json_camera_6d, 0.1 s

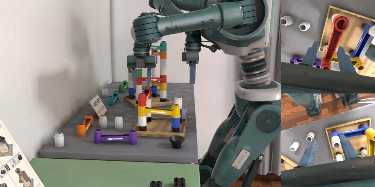R 214 -57 1580, 1 98 22, -17 22 -96, 52. L 4 -35 1548, 1 98 22, 99 2 -13, 44. Base. Camera 486, -1 -98 -22
{"right": {"position": [0.214, -0.057, 1.580], "rotation": [0.985, 0.031, -0.172, -0.175, 0.217, -0.960], "gripper": 0.052}, "left": {"position": [0.004, -0.035, 1.548], "rotation": [0.133, -0.219, 0.967, 0.991, 0.023, -0.131], "gripper": 0.044}, "base": [0.000, 0.000, 0.000]}

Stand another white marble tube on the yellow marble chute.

{"right": {"position": [0.214, -0.057, 1.580], "rotation": [0.985, 0.030, -0.173, -0.175, 0.217, -0.960], "gripper": 0.052}, "left": {"position": [-0.033, -0.025, 1.554], "rotation": [0.063, -0.220, 0.973, 0.998, -0.001, -0.065], "gripper": 0.052}, "base": [0.000, 0.000, 0.000]}
